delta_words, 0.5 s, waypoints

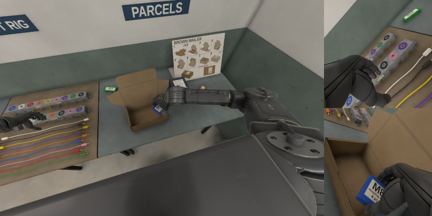R -16 531 325, 0 100 0, -76 0 64, 52, tips 12 7 104, 17 72 105, 3 73 105, -10 73 102, -24 69 92. L -641 533 229, 0 100 0, 18 0 -98, 44, tips 13 -11 105, 18 -68 105, 3 -68 105, -10 -68 102, -23 -71 92. Base. Head -16 58. Camera 661, 0 85 52, 100 0 0

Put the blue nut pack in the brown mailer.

R left 122 down 20 near 9 ccw 15 close 15t501522497i500487499m500493499r500497500 L right 0t500500500i500500499m500500500r500500500l500500500 B500500500
